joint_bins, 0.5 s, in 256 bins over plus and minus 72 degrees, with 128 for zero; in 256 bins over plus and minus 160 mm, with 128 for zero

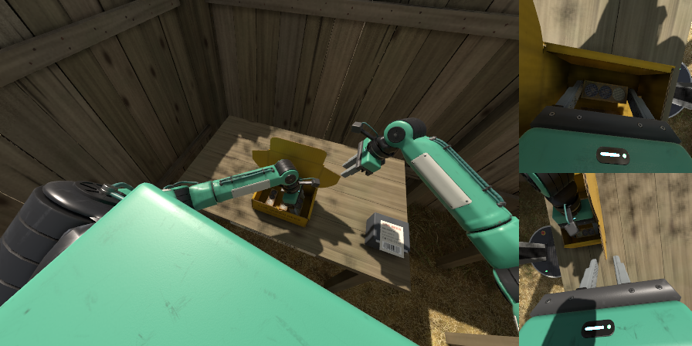R joints 61 21 -64 85 76 -85 -43, 623 -11 1033, -5 37 -93, 99 16 1, 30. L joints 25 25 -46 94 49 -76 -40, 529 89 828, 5 -37 -93, -99 -14 0, 84. Torso joints 785. Base. Camera 120 38 1567, 51 30 -80, 51 -86 0

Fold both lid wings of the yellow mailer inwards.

128 128 128 128 128 128 128 69 129 129 129 131 129 125 130 213 128 128 128 128
